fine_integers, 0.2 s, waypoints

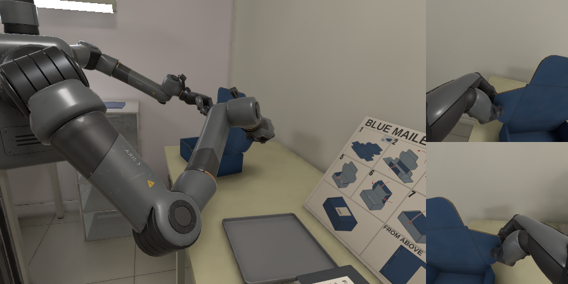R 638 -83 152, 19 72 -67, 96 -26 -1, 0, tips 17 37 123, 24 50 124, 6 52 124, -13 40 59. L 664 223 153, 7 -74 -67, -100 -9 0, 0, tips 16 -37 123, 24 -50 124, 6 -51 125, -13 -40 58. Base. Camera 74 -711 407, 52 79 -32, 84 -53 4
63777,-8251,15165,-19815,-15077,-8765,0,1670,3745,12282,2378,5048,12450,560,5211,12434,-1327,4029,5898,66425,22309,15322,18131,-16641,8062,0,1639,-3703,12303,2377,-5034,12415,560,-5134,12485,-1330,-4042,5828,0,0,0

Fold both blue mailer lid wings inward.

61304,-7647,14856,-21364,-13798,-10215,0,2008,6011,11265,2291,3799,11883,560,3975,11723,-1328,4129,5751,63971,22146,15030,19651,-15483,9608,0,1951,-6135,11303,2282,-3884,11909,560,-3880,11689,-1330,-4144,5751,16,-2,-4
